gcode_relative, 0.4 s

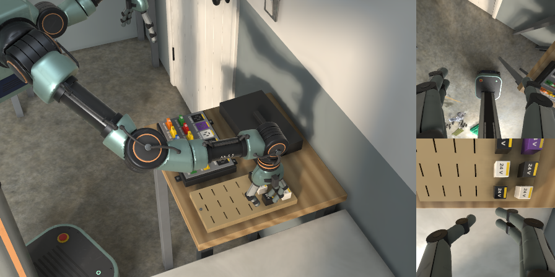R 422 -670 76, 3 -1 -100, 93 -36 3, 34, tips 0 -26 145, 12 25 146, -12 26 146. L 619 70 194, 0 0 -100, 0 -100 0, 126, tips 0 75 145, 12 -74 147, -12 -74 147. Base. Camera -363 -1184 1243, 51 48 -71, 69 -72 1

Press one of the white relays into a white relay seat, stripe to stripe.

T1 G91 G1 X-0.2 Y-0.4 Z0.0 A0.0 B0.0 C0.0 S34.5
T2 G91 G1 X-0.2 Y-0.3 Z0.3
M100 (base) 97.5 16.4 -2.3
